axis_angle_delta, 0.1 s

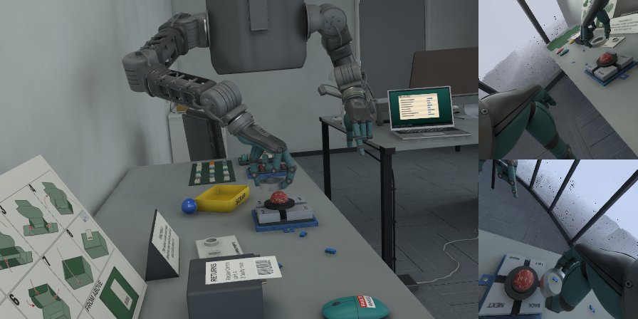R 624 -46 116, 0 0 -100, 39 92 0, 51, tips 16 12 124, 24 79 125, 6 77 125, -10 43 56. L 402 220 132, 0 0 -100, -100 0 0, 71, tips 15 12 123, 15 -104 124, 6 -43 74, -10 -40 66. Base. Camera 1639 -156 391, -98 4 -21, 5 100 -8

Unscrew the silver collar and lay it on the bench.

right position: 2.2 -0.7 0.0; rotation: 0.01 0.00 -1.00 18.5; gripper: 3.6; thumb: 0.2 2.2 -0.3; index: -0.2 -1.3 -0.2; middle: 0.0 -1.2 -0.3; ring: 0.0 0.0 0.0
left position: 0.0 0.0 0.0; gripper: 7.1; thumb: 0.0 0.0 0.0; index: 0.1 -0.2 0.0; middle: 0.0 0.0 0.0; ring: 0.0 0.0 0.0
